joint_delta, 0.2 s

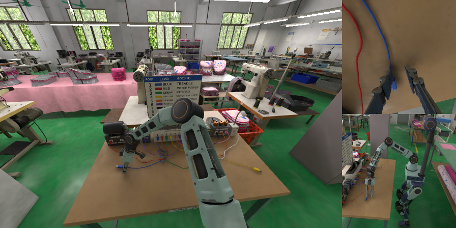R joints -2 58 44 95 -36 32 -34, 476 375 31, -1 34 -94, -100 1 1, 34. Torso joints 364. Base. Head -6 32. Camera 9 126 722, 84 -9 -53, -10 -99 0

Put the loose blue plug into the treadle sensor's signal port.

R478530517400533630477480 E500499
